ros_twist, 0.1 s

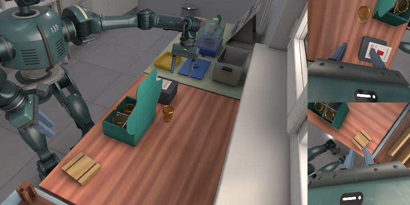R 513 -192 223, 16 40 -90, 90 -43 -3, 28. L 526 411 166, 14 -32 -94, -93 -38 -1, 69. Base. Camera 1046 -348 733, -51 58 -63, 72 69 5

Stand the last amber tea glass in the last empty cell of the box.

right_twist: {linear: {x: 0.000, y: 0.000, z: 0.000}, angular: {x: 0.00, y: 0.00, z: 0.00}}
right_gripper: {position: 0.028}
left_twist: {linear: {x: 0.098, y: -0.164, z: -0.100}, angular: {x: -0.37, y: -0.06, z: -0.58}}
left_gripper: {position: 0.074}
cmd_vel: {linear: {x: 0.000, y: 0.000}, angular: {z: 0.00}}
